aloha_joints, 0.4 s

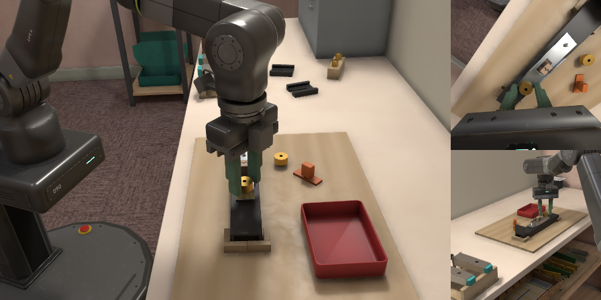R joints 8 50 51 0 79 -166, 687 -150 73, -1 0 -100, 37 93 0, 35. Torso joints 344. Camera 889 -665 482, -35 77 -53, 92 38 -6
[0.133, 0.874, 0.898, -0.002, 1.374, -2.896, 0.32, 0.344]

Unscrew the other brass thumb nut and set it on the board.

[0.132, 0.871, 0.898, -0.005, 1.377, -2.204, 0.32, 0.344]
